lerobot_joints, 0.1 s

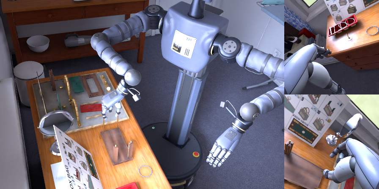R joints 77 22 -86 96 43 -98 102, 576 -74 193, -1 2 -100, 86 -51 -2, 22, tips 15 21 125, 15 73 126, 6 43 74, -10 40 66, -22 39 59. L joints 46 94 -57 117 76 -44 20, 460 419 223, 0 0 -100, -99 17 0, 96, tips 15 12 123, 21 -106 124, 4 -106 125, -13 -107 122, -28 -104 102. Torso joints 761. Base. Camera 1311 552 1202, -63 -40 -67, -60 79 9
{"right_j1.pos": 77.3, "right_j2.pos": 21.8, "right_j3.pos": -86.4, "right_j4.pos": 96.2, "right_j5.pos": 43.0, "right_j6.pos": -98.2, "right_j7.pos": 102.3, "right_grip.pos": 23, "right_thumb_x.pos": 15.1, "right_thumb_y.pos": 20.9, "right_thumb_z.pos": 124.6, "right_index_x.pos": 15.0, "right_index_y.pos": 73.0, "right_index_z.pos": 125.6, "right_middle_x.pos": 6.0, "right_middle_y.pos": 43.3, "right_middle_z.pos": 73.6, "right_ring_x.pos": -10.2, "right_ring_y.pos": 40.1, "right_ring_z.pos": 65.8, "right_little_x.pos": -21.5, "right_little_y.pos": 39.0, "right_little_z.pos": 59.3, "left_j1.pos": 46.3, "left_j2.pos": 94.2, "left_j3.pos": -56.5, "left_j4.pos": 116.7, "left_j5.pos": 76.0, "left_j6.pos": -43.9, "left_j7.pos": 19.7, "left_grip.pos": 100, "left_thumb_x.pos": 15.1, "left_thumb_y.pos": 12.0, "left_thumb_z.pos": 123.1, "left_index_x.pos": 21.1, "left_index_y.pos": -105.7, "left_index_z.pos": 124.2, "left_middle_x.pos": 4.0, "left_middle_y.pos": -106.2, "left_middle_z.pos": 125.3, "left_ring_x.pos": -12.5, "left_ring_y.pos": -106.9, "left_ring_z.pos": 121.5, "left_little_x.pos": -28.1, "left_little_y.pos": -104.4, "left_little_z.pos": 102.2, "t1.pos": 760.8, "forward.pos": 0.0, "left.pos": 0.0, "turn_left.pos": 0.0}

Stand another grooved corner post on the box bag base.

{"right_j1.pos": 77.2, "right_j2.pos": 30.8, "right_j3.pos": -86.4, "right_j4.pos": 102.7, "right_j5.pos": 43.1, "right_j6.pos": -96.8, "right_j7.pos": 100.4, "right_grip.pos": 23, "right_thumb_x.pos": 15.2, "right_thumb_y.pos": 21.0, "right_thumb_z.pos": 124.6, "right_index_x.pos": 14.9, "right_index_y.pos": 71.9, "right_index_z.pos": 125.4, "right_middle_x.pos": 5.9, "right_middle_y.pos": 43.5, "right_middle_z.pos": 73.9, "right_ring_x.pos": -10.3, "right_ring_y.pos": 40.4, "right_ring_z.pos": 65.4, "right_little_x.pos": -20.8, "right_little_y.pos": 39.6, "right_little_z.pos": 59.1, "left_j1.pos": 46.3, "left_j2.pos": 94.2, "left_j3.pos": -56.5, "left_j4.pos": 116.8, "left_j5.pos": 75.9, "left_j6.pos": -44.0, "left_j7.pos": 19.8, "left_grip.pos": 100, "left_thumb_x.pos": 15.1, "left_thumb_y.pos": 12.0, "left_thumb_z.pos": 123.1, "left_index_x.pos": 21.1, "left_index_y.pos": -105.7, "left_index_z.pos": 124.2, "left_middle_x.pos": 4.0, "left_middle_y.pos": -106.2, "left_middle_z.pos": 125.3, "left_ring_x.pos": -12.5, "left_ring_y.pos": -106.9, "left_ring_z.pos": 121.5, "left_little_x.pos": -28.1, "left_little_y.pos": -104.4, "left_little_z.pos": 102.2, "t1.pos": 760.8, "forward.pos": 0.0, "left.pos": 0.0, "turn_left.pos": 0.0}
